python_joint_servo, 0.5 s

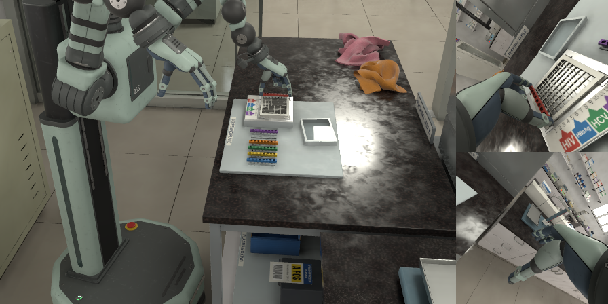R joints 163 -5 -70 85 -77 -37 12, 426 -395 348, 0 0 -100, 100 0 0, 81, tips 13 -10 103, 18 89 104, 3 90 105, -11 90 102. L joints 142 42 45 134 64 15 5, 448 228 61, 0 0 -100, -98 -22 0, 50, tips 13 3 104, 13 -83 105, 5 -36 58, -8 -34 52. Torso joints 592. Base. Camera 781 -1226 797, -27 80 -54, 95 31 -1
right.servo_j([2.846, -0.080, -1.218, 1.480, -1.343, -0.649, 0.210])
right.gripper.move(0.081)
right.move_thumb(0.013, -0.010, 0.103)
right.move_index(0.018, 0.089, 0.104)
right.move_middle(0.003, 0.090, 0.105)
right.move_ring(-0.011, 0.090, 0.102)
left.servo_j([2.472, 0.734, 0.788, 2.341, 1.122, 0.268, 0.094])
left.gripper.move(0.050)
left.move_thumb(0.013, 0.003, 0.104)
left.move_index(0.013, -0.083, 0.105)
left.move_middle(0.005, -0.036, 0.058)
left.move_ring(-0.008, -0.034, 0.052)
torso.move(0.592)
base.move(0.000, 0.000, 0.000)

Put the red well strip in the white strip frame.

left.servo_j([2.469, 0.700, 0.792, 2.342, 1.139, 0.253, 0.137])
left.gripper.move(0.035)
left.move_thumb(0.013, -0.002, 0.105)
left.move_index(0.013, -0.078, 0.106)
left.move_middle(0.005, -0.036, 0.059)
left.move_ring(-0.008, -0.034, 0.051)
